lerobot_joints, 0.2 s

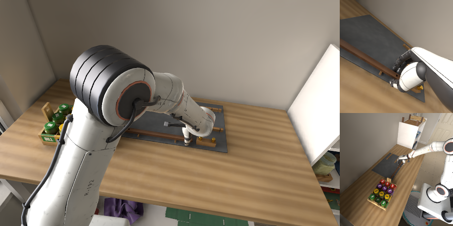R joints 39 24 114 63 27 -103, 581 -287 33, 3 0 -100, 100 -5 3, 30, tips 21 41 176, 34 92 178, 9 92 178, -14 57 94, -30 56 84. Torso joints 521. Base. Camera -43 -206 743, 74 2 -67, 9 -99 7
{"j1.pos": 38.7, "j2.pos": 23.9, "j3.pos": 114.2, "j4.pos": 62.6, "j5.pos": 26.9, "j6.pos": -103.4, "grip.pos": 22, "thumb_x.pos": 21.3, "thumb_y.pos": 40.6, "thumb_z.pos": 176.3, "index_x.pos": 33.7, "index_y.pos": 92.2, "index_z.pos": 177.8, "middle_x.pos": 8.8, "middle_y.pos": 92.3, "middle_z.pos": 178.0, "ring_x.pos": -13.8, "ring_y.pos": 57.3, "ring_z.pos": 94.1, "little_x.pos": -30.5, "little_y.pos": 55.5, "little_z.pos": 84.5, "t1.pos": 521.3, "forward.pos": 0.0, "left.pos": 0.0, "turn_left.pos": 0.0}

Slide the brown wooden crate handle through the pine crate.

{"j1.pos": 38.7, "j2.pos": 23.9, "j3.pos": 114.2, "j4.pos": 62.6, "j5.pos": 26.9, "j6.pos": -103.5, "grip.pos": 18, "thumb_x.pos": 21.3, "thumb_y.pos": 45.6, "thumb_z.pos": 176.3, "index_x.pos": 33.7, "index_y.pos": 88.2, "index_z.pos": 177.8, "middle_x.pos": 8.8, "middle_y.pos": 87.3, "middle_z.pos": 178.0, "ring_x.pos": -13.8, "ring_y.pos": 57.3, "ring_z.pos": 94.3, "little_x.pos": -30.4, "little_y.pos": 55.3, "little_z.pos": 84.3, "t1.pos": 521.3, "forward.pos": -0.1, "left.pos": 0.0, "turn_left.pos": 0.0}
